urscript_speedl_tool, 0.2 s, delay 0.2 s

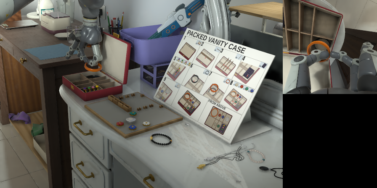R -220 535 1605, -9 99 7, -70 -11 71, 1, tips 0 -14 158, 30 107 171, 0 10 160, -30 103 172. Camera 613, 1 39 92, 100 -2 0

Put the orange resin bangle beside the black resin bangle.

speedl(in_tool([0.001, 0.002, 0.006, 0.00, 0.00, 0.00]), a=5)
rq_move(255)
set_thumb([0.000, 0.000, 0.000])
set_index([0.000, 0.000, 0.000])
set_middle([0.000, 0.000, 0.000])
set_ring([0.000, 0.000, 0.000])
